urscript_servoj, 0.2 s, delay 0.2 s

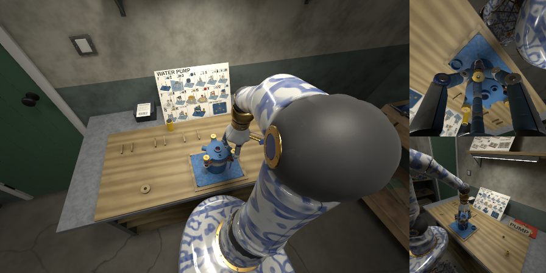R joints 33 -5 17 130 2 53 -124, 346 -77 170, 1 0 -100, -28 96 0, 19, tips 0 -18 147, 17 10 147, -14 7 146. Torso joints 524. Base. Camera 15 131 704, 62 -17 -77, -26 -97 0
servoj([0.5827, -0.0792, 0.3002, 2.2764, 0.0370, 0.9321, -2.1578])
rq_move(220)
set_thumb([0.000, -0.018, 0.147])
set_index([0.017, 0.010, 0.147])
set_middle([-0.014, 0.007, 0.146])
set_torso([0.524])
set_base([0.000, 0.000, 0.0000])

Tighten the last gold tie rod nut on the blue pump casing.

servoj([0.6150, -0.0866, 0.3268, 2.2815, 0.0380, 0.9300, -1.2504])
rq_move(247)
set_thumb([0.000, -0.004, 0.141])
set_index([0.001, 0.000, 0.138])
set_middle([0.001, 0.000, 0.138])
